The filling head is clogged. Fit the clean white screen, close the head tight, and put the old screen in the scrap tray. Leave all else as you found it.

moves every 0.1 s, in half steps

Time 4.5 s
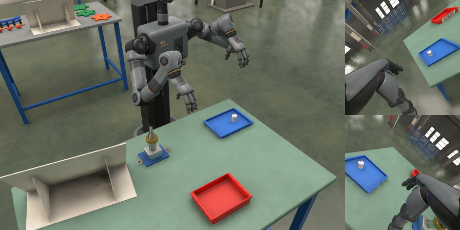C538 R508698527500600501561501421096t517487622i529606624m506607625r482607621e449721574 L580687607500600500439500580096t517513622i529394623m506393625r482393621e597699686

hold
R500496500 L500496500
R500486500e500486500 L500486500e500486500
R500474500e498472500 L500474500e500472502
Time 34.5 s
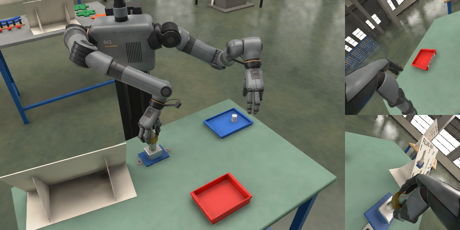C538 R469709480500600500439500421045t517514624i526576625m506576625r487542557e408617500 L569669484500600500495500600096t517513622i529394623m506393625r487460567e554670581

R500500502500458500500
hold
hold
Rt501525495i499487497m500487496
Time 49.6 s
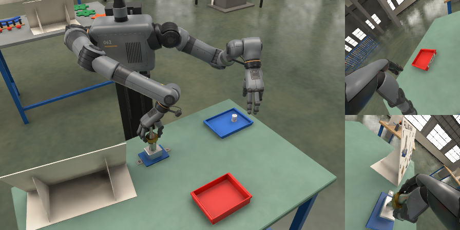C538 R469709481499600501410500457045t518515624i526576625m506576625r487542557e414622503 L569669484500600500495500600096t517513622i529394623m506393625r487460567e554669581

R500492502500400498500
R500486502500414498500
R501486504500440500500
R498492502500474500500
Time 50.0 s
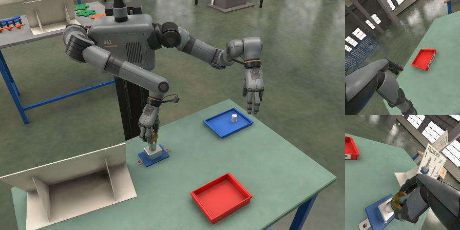C538 R469707481499600500452500412045t516515623i526576625m506576625r486543556e406611501 L569669484500600500495500600096t517513622i529394623m506393625r487460567e554669581

R500498500500494500500
Rt503528494i499485497m500484495
Rt502522496i499488498m500487496
R498488500
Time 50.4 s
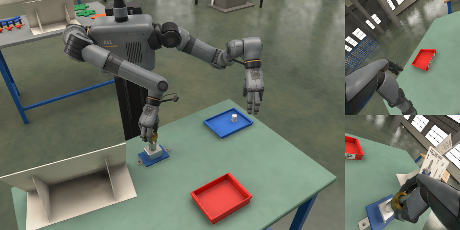C538 R469707481499600500455500411045t516515623i526576625m506576625r486543556e406611501 L569669484500600500495500600096t517513622i529394623m506393625r487460567e554669581

R498472500
R500448500t503525495m500486496
R500424502t503528494i499486497m500485495
R505410505500496500500t504531493i499485497m500483495
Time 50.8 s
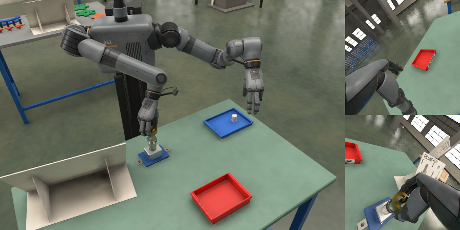C538 R469696481500600500455500411045t516514623i526576625m506576625r486543556e403605502 L569669484500600500495500600096t517513622i529394623m506393625r487460567e554669581

R511410511500486500500t503532492i499484496
R522436517500472500500
R534480526500458500500
R543512533500448500500
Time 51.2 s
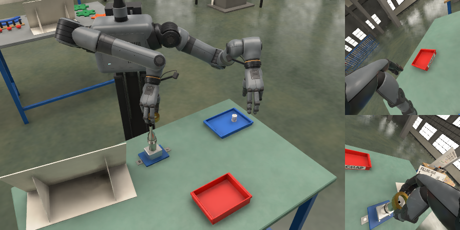C538 R473684484500600500473500404045t517514623i526576625m506576625r486543556e400597504 L569669484500600500495500600096t517513622i529394623m506393625r487460567e554669581

R545528535500446500500
R545534533500446500500
R545540533502446500500
R543548535502444500500
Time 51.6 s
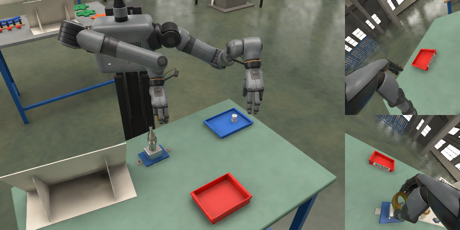C538 R483691492499600500514500401045t517514623i526576625m506576625r486543556e402600503 L569669484500600500495500600096t517513622i529394623m506393625r487460567e554669581

R543558535500444500500
R545570533500446500500
R544580531500446498500
R542586531500446498500
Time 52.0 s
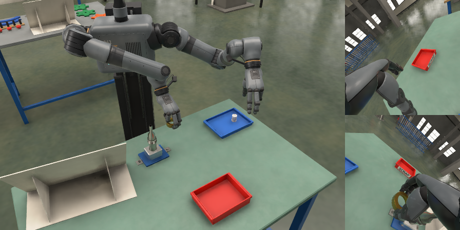C538 R493706499499600500553500415045t517514623i526576625m506576625r486543556e407608502 L569669484500600500495500600096t517513622i529394623m506393625r487460567e554669581

R540590531502448498500
R534590528502456500500
R525590519500468500500
R515578510500482498500
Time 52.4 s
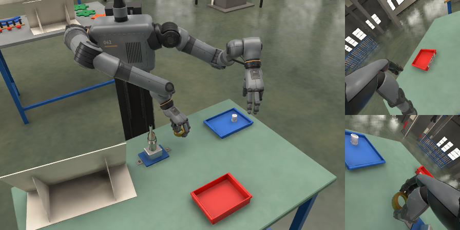C538 R501725505499600500578501437045t517514623i526576625m506576625r486543556e413621502 L569669484500600500495500600096t517513622i529394623m506393625r487460567e554669581

R507560505
R500538502
hold
hold
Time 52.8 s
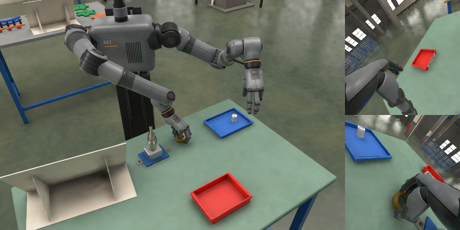C538 R502734506500600500580500440045t517514623i526576625m506576625r486543556e416628503 L569669484500600500495500600096t517513622i529394623m506393625r487460567e554669581

Rt504532492m500483494
hold
hold
hold
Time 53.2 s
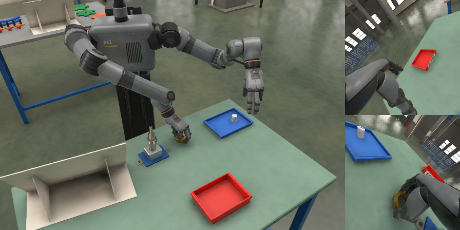C538 R502734506500600500580500439045t517514624i526576625m506575624r486543556e416628503 L569669484500600500495500600096t517513622i529394623m506393625r487460567e554669581

R498498498
hold
R498500498
hold
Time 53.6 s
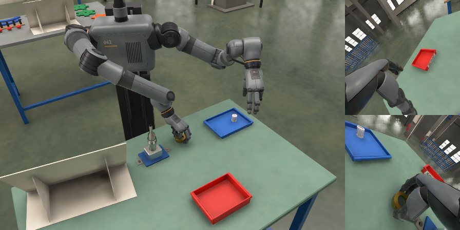C538 R501734505500600500580500439045t518514624i526576625m506575624r486543556e415628503 L569669484500600500495500600096t517513622i529394623m506393625r487460567e554669581

hold
hold
R500502500
R500508500500498500500
R500510502
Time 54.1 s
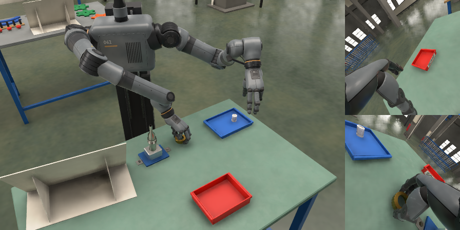C538 R501735505500600500580500440045t518514624i526576625m506575624r486543556e416629503 L569669484500600500495500600096t517513622i529394623m506393625r487460567e554669581

R500510500
R500510500
R498498500
hold
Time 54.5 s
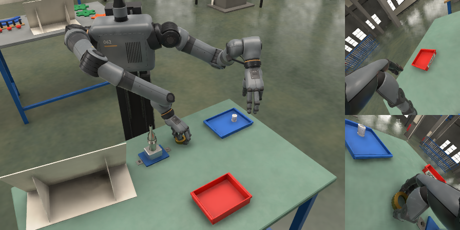C538 R501736506500600500580500440045t518514624i526576624m506575624r486543556e416629503 L569669484500600500495500600096t517513622i529394623m506393625r487460567e554669581

hold
hold
hold
hold
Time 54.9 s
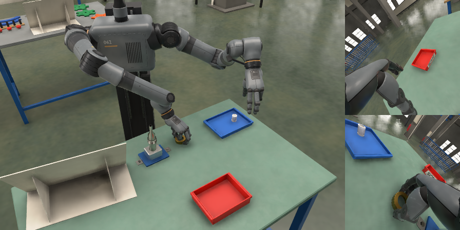C538 R501736505500600500580500440045t518514624i526576624m506575624r486543556e416629503 L569669484500600500495500600096t517513622i529394623m506393625r487460567e554670581

R500500500t501525495i499489498m500487496
Rt500509499i500496499m500496499
Rt500499500i500501500m500501500
Rt500499500i500501500m500501500
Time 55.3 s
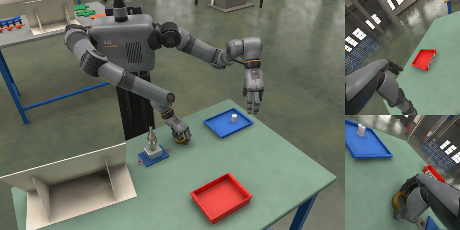C538 R501736505500600500580500440049t517512624i526577624m506577624r486543556e416629503 L569669484500600500495500600096t517513622i529394623m506393625r487460567e554669581

Rt500499500i500502500m500501500
Rt500498500i500502500m500502500
Rt500495500i501505500m500506500r500499502
Rt500493500i501508500m500509500r500499505
Rt500496500i501506500m500507500r500499505
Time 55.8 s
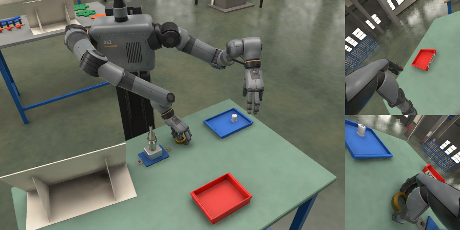C538 R501736505500600500580500440056t517509624i527581624m506581624r487542557e416629503 L569669484500600500495500600096t517513622i529394623m506393625r487460567e554669581

Rt500499500r500499505
Rt500501500m500501500r500499505
Rr500499505
Rt500501500
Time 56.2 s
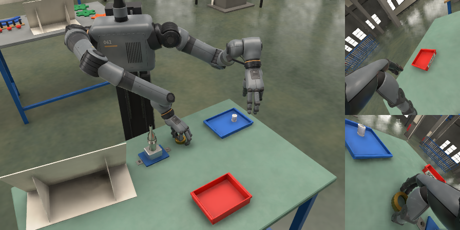C538 R501736505500600500580500440063t517506624i527586624m506586624r487541565e416629503 L569669484500600500495500600096t517513622i529394623m506393625r487460567e554669581

hold
R500496500
R498480500
R496460499
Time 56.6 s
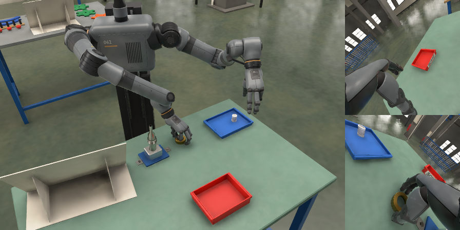C538 R501734505500600500580500440063t517507624i527586624m506586624r487540566e415628503 L569669484500600500495500600096t517513622i529394623m506393625r487460567e554670581

R489436491500502500500
R478418485500504500500
R467408476500506500500
R458406471500506500500
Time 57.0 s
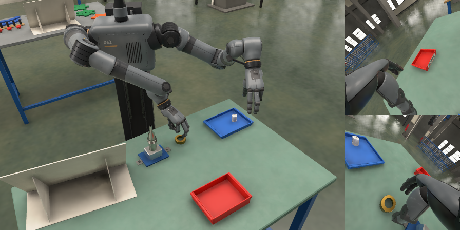C538 R497718502500600500578500438063t517507624i527586624m506586624r487541566e408615501 L569669484500600500495500600096t517513622i529394623m506393625r487460567e554670581

R455406467500506500500
R451408466502508502500
R449412462502508502500
R444416459500508500500
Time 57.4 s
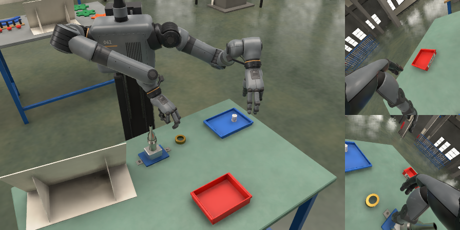C538 R487698494500600500575500434063t517507624i527586624m506586624r487541566e393601501 L569669484500600500495500600096t517513622i529394623m506393625r487460567e554670581

R436426454500510500500
R431446450502510502500
R435492452502510502500
R448538460500508502500
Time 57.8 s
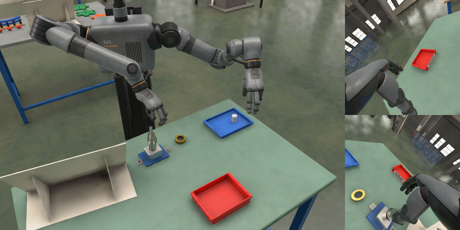C538 R473687484500600500570500428063t517507624i527586624m506586624r487541566e378595503 L569669484500600500495500600096t517513622i529394623m506393625r487460567e554670581

R471572478
R491586491500502500500
R500576498
R500552500
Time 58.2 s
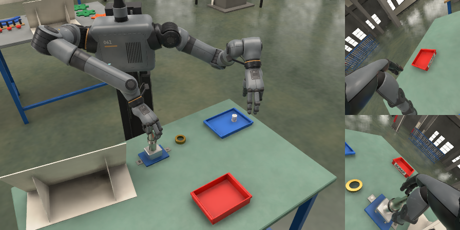C538 R469703481500600500568500427063t517507624i527586624m506586624r487541566e379603499 L569669484500600500495500600096t517513622i529394623m506393625r487460567e554670581

R498526502
hold
hold
hold
